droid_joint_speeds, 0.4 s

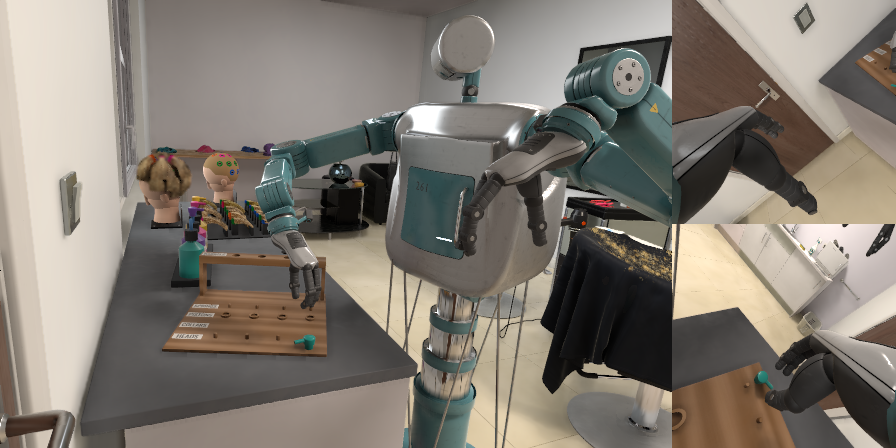R joints 76 29 -89 86 96 -49 -38, 468 -35 108, -1 0 -100, 5 100 0, 34, tips 15 22 125, 24 71 126, 7 72 125. L joints 40 69 -4 117 77 -91 15, 438 381 338, 0 0 -100, -97 26 0, 96, tips 15 12 123, 21 -106 124, 4 -106 125. Torso joints 365. Base. Camera 928 679 476, -58 -78 -24, -81 59 6

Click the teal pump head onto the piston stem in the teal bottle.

[-0.16, -0.40, 0.01, -0.60, 0.27, -0.17, -0.80, 0.65, 0.000, 0.000, 0.000, 0.000, 0.000, 0.000, 0.000, 0.000, 0.000, 0.00, 0.00, 0.00, 0.00, 0.00, 0.00, 0.00, 0.00, 0.000, 0.000, 0.000, 0.000, 0.000, 0.000, 0.000, 0.000, 0.000, 0.001, 0.000, 0.000, 0.000]
